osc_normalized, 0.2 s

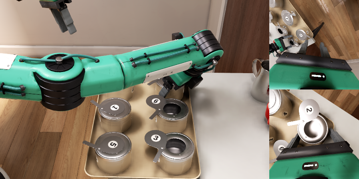R 701 -571 36, 3 43 -90, 100 -5 1, 102. L 527 -297 203, 14 -31 -94, 9 95 -30, 43. Camera 74 -1050 663, 54 56 -63, 72 -69 0

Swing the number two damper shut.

[0.000, 0.000, 0.000, 0.003, 0.003, -0.001, -0.41, 0.000, 0.000, 0.000, 0.000, 0.000, 0.000, 0.21]
